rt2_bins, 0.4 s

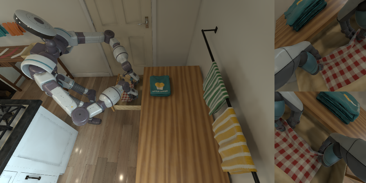R 708 -113 719, -31 -3 -95, 94 11 -31, 2, tips 20 49 151, 30 71 154, 6 71 154. L 710 77 721, -30 4 -95, -94 13 30, 1, tips 23 -50 151, 30 -71 154, 6 -72 153. Base. Camera 958 -869 1886, -14 58 -81, 99 7 -12

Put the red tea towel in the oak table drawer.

0 136 128 118 128 128 128 255 128 128 128 128 128 128 128 128 128 137 128 117 128 128 128 255 128 128 128 128 128 128 128 128 128 128 128 128
